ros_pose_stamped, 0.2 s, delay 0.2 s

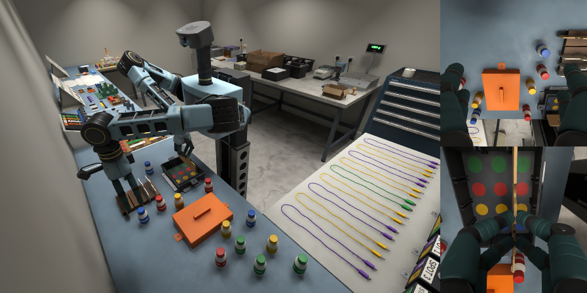R 206 -7 139, 0 0 -100, -100 -1 0, 0, tips 19 -4 130, 19 8 130, -19 7 130, -19 -5 130. L 534 247 305, 0 0 -100, 0 -100 0, 112, tips 19 66 131, 19 -66 131, -19 -66 131, -19 66 131. Base. Camera 563 776 768, -49 -65 -57, -79 62 -3
right_pose: {position: {x: 0.2061, y: -0.0073, z: 0.1385}, orientation: {x: 0.709, y: -0.705, z: -0.003, w: 0.000}}
right_gripper: {position: 0.0000}
right_thumb: {thumb_x: 0.0186, thumb_y: -0.0044, thumb_z: 0.1300}
right_index: {index_x: 0.0186, index_y: 0.0080, index_z: 0.1304}
right_middle: {middle_x: -0.0186, middle_y: 0.0072, middle_z: 0.1304}
right_ring: {ring_x: -0.0186, ring_y: -0.0052, ring_z: 0.1299}
left_pose: {position: {x: 0.5341, y: 0.2470, z: 0.3047}, orientation: {x: 1.000, y: 0.000, z: 0.000, w: 0.001}}
left_gripper: {position: 0.1117}
left_thumb: {thumb_x: 0.0186, thumb_y: 0.0661, thumb_z: 0.1310}
left_index: {index_x: 0.0186, index_y: -0.0661, index_z: 0.1310}
left_middle: {middle_x: -0.0186, middle_y: -0.0661, middle_z: 0.1310}
left_ring: {ring_x: -0.0186, ring_y: 0.0661, ring_z: 0.1310}
base: {forward: 0.0000, left: 0.0000, turn_left: 0.000}

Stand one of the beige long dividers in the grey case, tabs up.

right_pose: {position: {x: 0.2129, y: -0.0086, z: 0.1301}, orientation: {x: 0.714, y: -0.700, z: -0.014, w: 0.014}}
right_thumb: {thumb_x: 0.0186, thumb_y: 0.0187, thumb_z: 0.1154}
right_index: {index_x: 0.0186, index_y: -0.0270, index_z: 0.1044}
right_middle: {middle_x: -0.0186, middle_y: -0.0267, middle_z: 0.1056}
right_ring: {ring_x: -0.0186, ring_y: 0.0271, ring_z: 0.1054}
left_pose: {position: {x: 0.5345, y: 0.2465, z: 0.3046}, orientation: {x: 1.000, y: 0.000, z: 0.000, w: 0.000}}
base: {forward: 0.0000, left: 0.0001, turn_left: 0.000}
